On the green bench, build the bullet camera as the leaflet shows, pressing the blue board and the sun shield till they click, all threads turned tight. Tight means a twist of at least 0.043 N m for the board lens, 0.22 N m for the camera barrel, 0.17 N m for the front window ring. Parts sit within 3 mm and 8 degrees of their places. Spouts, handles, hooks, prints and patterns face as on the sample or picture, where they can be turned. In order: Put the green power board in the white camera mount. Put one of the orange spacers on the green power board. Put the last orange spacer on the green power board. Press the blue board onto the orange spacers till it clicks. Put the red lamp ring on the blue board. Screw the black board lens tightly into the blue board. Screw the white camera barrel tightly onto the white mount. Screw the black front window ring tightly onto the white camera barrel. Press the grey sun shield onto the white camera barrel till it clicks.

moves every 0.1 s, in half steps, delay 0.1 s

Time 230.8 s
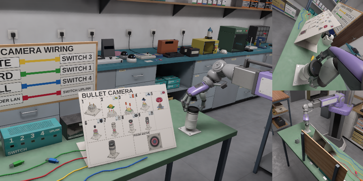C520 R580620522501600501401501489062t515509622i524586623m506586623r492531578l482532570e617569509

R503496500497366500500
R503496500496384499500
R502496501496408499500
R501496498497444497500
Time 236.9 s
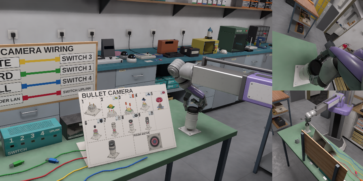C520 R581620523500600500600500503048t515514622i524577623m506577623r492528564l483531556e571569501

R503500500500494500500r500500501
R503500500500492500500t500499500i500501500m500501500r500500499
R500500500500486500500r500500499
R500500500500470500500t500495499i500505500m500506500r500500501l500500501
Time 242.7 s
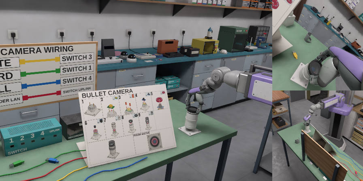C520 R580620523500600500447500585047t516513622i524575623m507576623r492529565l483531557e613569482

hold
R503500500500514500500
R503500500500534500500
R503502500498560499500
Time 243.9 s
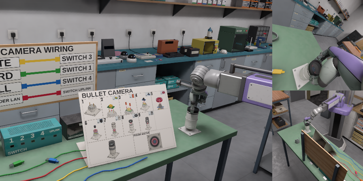C520 R580620524500600500533500594047t514513622i525575623m507577623r492529565l483531557e592569479

hold
Rt505514497
R503500500500508500500
R503500500499524502500
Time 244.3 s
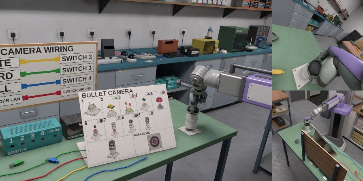C520 R580620524500600500534500594047t514513622i525575623m507577623r492529564l483531557e592569479

R504500498499546502500
R504500498500570500500
R507500498498588499500t511514498i497489498m498488497
R508500497498596499500t516514498m497486497
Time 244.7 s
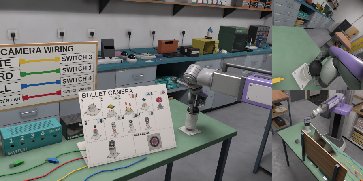C520 R580620524499600501562500579046t506515621i527573623m509578623r492529564l483531557e586569482

R511500493498590499500m496487497
R511500491498576499500i494493499m497485496
R511500491497554500500t516512499i494495499m499488497
R504500495497530500500
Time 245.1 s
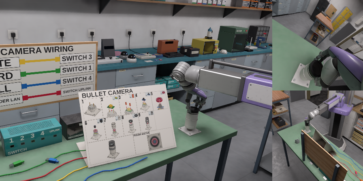C520 R580620524500600501590500543044t500516620i528572623m507578623r492529564l483531557e576569491

Rm500491498
Rt519512500
hold
Rt515509500i497494499m499493498
Rt505503501i498498500m500498500r500500499l500501500
Rt500499500i500501500m500501500r500499500l499500500
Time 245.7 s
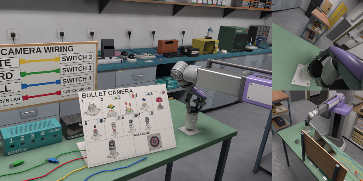C520 R581621524500600501594500533043t497516620i529572623m507577623r492529564l483531557e574569494

Ri499501500r499500500l500499500
Rt501499500i499501500m500501500r500501500l501500500
Rt501498500i499501500r500501500l501500500
Rt501496500i499503500m500503500
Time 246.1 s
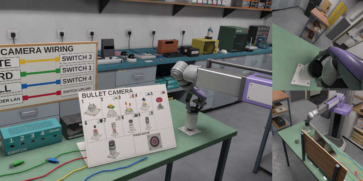C520 R581621523500600500595500532046t496515620i530574623m507579623r492529564l483530556e574569494

Rt506493501i499509500m500506500r500500503l500500502
Rt511493502i496514500m499508500r500499506l500500508
Rt513497502i495510500m499505500r499501509l500500507
Rt511500501i496504500l500501509
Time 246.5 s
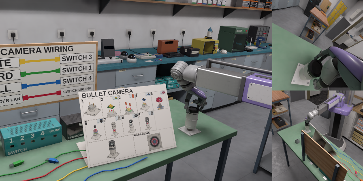C520 R581621523500600500595500531060t502508621i528584623m507585623r492529568l483530559e574570494

Ri498499500r499502505
Rt504500500r500501503l500501505
Rt502500500r500501503l500502504
Rl500501502
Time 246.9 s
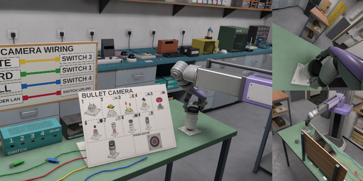C520 R581621523500600500595500531063t514508622i524587623m506587623r491531577l482531568e574570494

Rt501500500l500501502
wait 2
R503482500
R503466500
R503454500
R500456500
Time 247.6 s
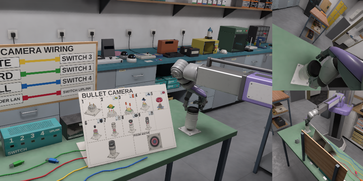C520 R581618523500600500595500531063t515508622i524587623m506587623r491531578l482532570e574567494

R500470500
hold
hold
hold
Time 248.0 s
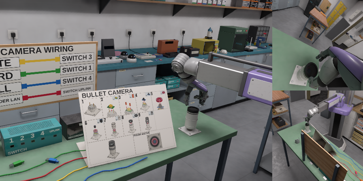C520 R581612523500600500595500531063t515508622i524587623m506587623r491531578l482532570e574562494

Ri500501500
Rt500496501i499505499m500503500r499501505l500500502
Rt500490501i498511498m499509500r498508523l498505515
Rt500485500i498514497m498515500r496536540l494523531
Rt500486500i498511497m498515500r497563535l491553529
Rt500492499r498562516l492560512
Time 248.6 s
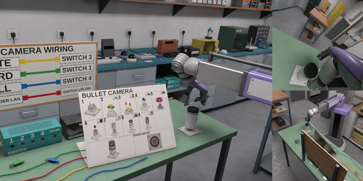C520 R581612523500600500595500531083t515498623i522597621m505596623r489542604l480539588e574562494

Rl494544497
Rr500516496l500518495
Rl501505498
R499498504502496501500t500504500i500497501m500497499r500498499l501499500
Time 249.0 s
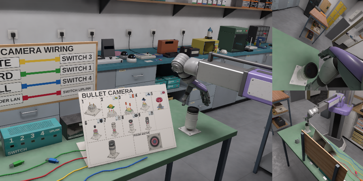C520 R581612523500600500595500531093t515491622i521603619m504605623r487604620l471599600e574562494

R491498511506488505500t500506500i500496501m500495499r500495500l500497501
R479498522512476510500i500496501l500499501
R466498534520462514500t500505500m500495500r500496500l500501500
R455500546524450515500i501500500m500495500r500496500
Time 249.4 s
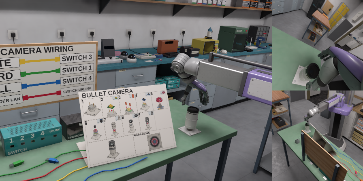C520 R579612526497600503592502538089t515496622i521599620m504601623r487601620l472597601e574562493

R449502554528442513500i500501500l500498501
R445504555528436511500l500497502
R442504556526434506500
R439508553524432500500i500497501
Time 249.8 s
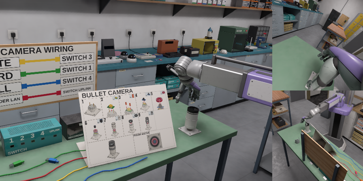C520 R569613536485598516573500568083t515499622i521600620m504596623r487597620l472596601e577564489

R437512549521432494500i500496501
R435514545516432490500t500505500i500499500m500499500
R435516539512432486500t500501500i500498500m500500501
R435518534509432484500t500499500
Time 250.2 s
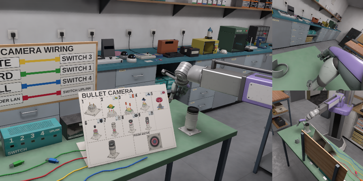C520 R556615545480596520536488592080t515500622i521596621m504596622r487596620l472595602e578570491

R434518528506432481500
R435518526501434480500
R434520522497432479500m500500499
R433522519494432479500
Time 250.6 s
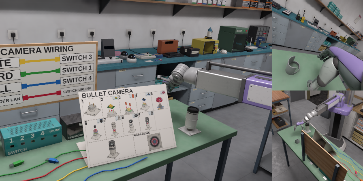C520 R544618551485598515491483598080t515500622i521595621m504596623r487596620l472595602e575573499

R435524515491432479500
R439524513490436481500
R444524510489444485500
R458522506491456489500
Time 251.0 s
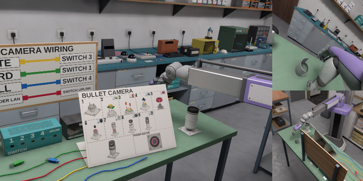C520 R532623554493600507453491588080t515500622i521595621m504596622r487596620l472595602e569574511

R473520504492470494500
R489514501495484496500
hold
hold
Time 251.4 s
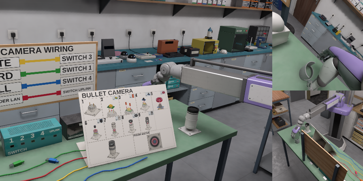C520 R525627555500600500430500572080t515500622i521595621m504596622r487596620l472595602e564575519

R501498498
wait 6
R503496500
hold
hold
R503498500
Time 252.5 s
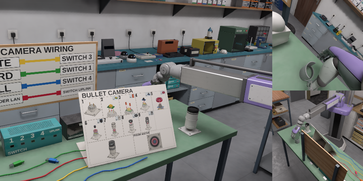C520 R525628555500600500430500572080t515500622i521595621m504596622r487596620l472595602e564575519

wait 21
R503512500500502500500
R503528500
R501548498
R501560498
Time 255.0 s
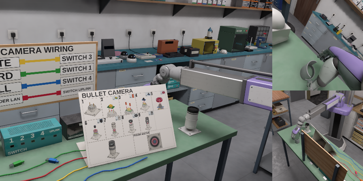C520 R525631555500600500431500572080t515500622i521595621m504596622r487596620l472595602e564578519

R501566498
R503560500
R501544498
R501528498
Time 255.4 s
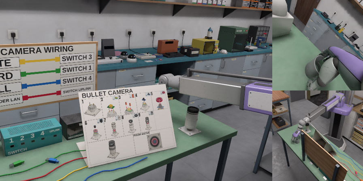C520 R525643555500600500431500572080t515500622i521595621m504596622r487596620l472595602e564588519

R501514498
hold
hold
hold
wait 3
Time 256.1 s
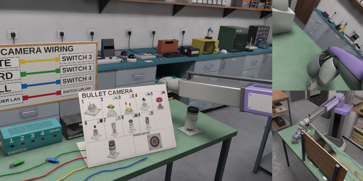C520 R525646555500600500431500572080t515500622i521595621m504596622r487596620l472595602e564592519

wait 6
Ri500494501m500499500r500501500
Rt500504500i500485502m500495500r500498500l500497501
R503496503t500505500i500485502m500494501r500497500l500496502
Ri500490501m500494501l500498501
Rt500504500i500495500m500495500r500497500l500499500
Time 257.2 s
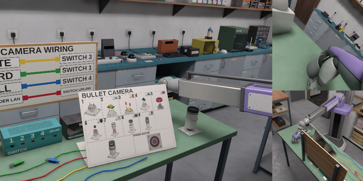C520 R525646555500600500431500572067t515503622i521581623m504591623r487594620l472592603e564592520

R501498498t500501500i500502500m500495500r500497500l500497501
Rt500498500m500495500r500497500l500498501
Rt500497500m500495500r500497500l500501500
Ri500502500m500495500r500497500l500499500
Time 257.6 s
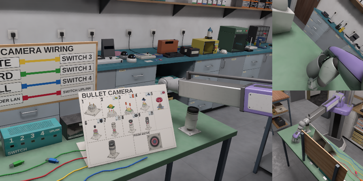C520 R525646555500600500431500572064t515504622i521581623m504584623r487591620l472590604e564592520

Ri500502500m500495500r500497500l500497501
Ri500502500m500495500r500497500l500498501
Ri500502500m500494500r500497500
Ri500502500m500494500r500496500l500498501
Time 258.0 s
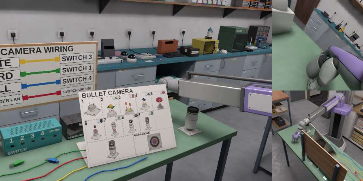C520 R525646555500600500431500572063t515502622i521584623m504579623r487587620l472588604e564592520

Rt500508500i500498500m500499499r500494500l501495501
Rt500517500i500492500m500497499r500492500l501492502
Rt501522498i500489500m500495498r500493500l500492502
Rm500491498
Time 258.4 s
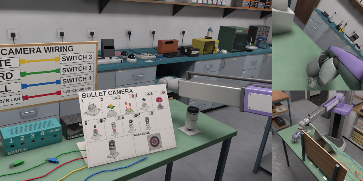C520 R525646555500600500431500572056t515508622i521580623m504579623r487580620l473582606e564592520

R503494500t500521497i500490499m500486497r500495500l500495501
R503482500m500485497r500495500l500495501
R506466500502504501500
R522444495502518501500
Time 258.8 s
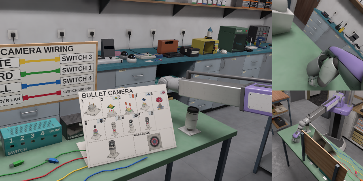C520 R525645555500600500431500572054t516509623i521579623m504579623r487573620l472575608e564591520

R542430491500534500500
R561424484500550500500
R571430479500560500500
R577434471500566500500
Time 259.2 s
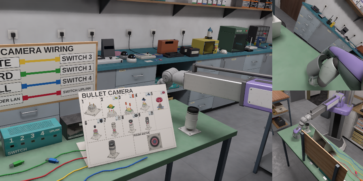C520 R533632553500600500450500587054t516510623i521579623m504579623r487573620l472574608e567581514

R578440467501568498500
R578444461501568498500
R577448456501568498500
R577450450500568500500
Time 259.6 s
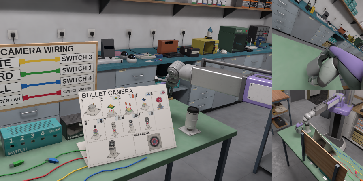C520 R547621547499600501492499600054t516510623i521579623m504579623r487573620l472574608e571571503

R577454447498568499500
R579460444498568499500t498520496i499490499
R579468441500568497500
R580478440498568499500
